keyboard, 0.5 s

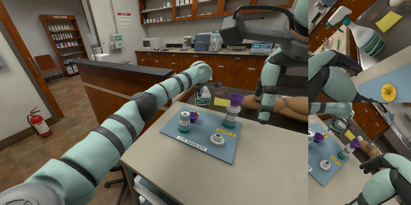R 189 131 196, 0 100 0, 57 0 82, 81, tips 13 -10 103, 18 89 104, 3 90 105. L 211 340 586, 0 100 -1, -26 -1 -97, 60, tips 13 -3 105, 17 -75 106, 3 -76 106. Base. Camera 451, -4 51 86, 100 7 0

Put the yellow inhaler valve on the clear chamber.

L> d3 f36 w5 q2 x1
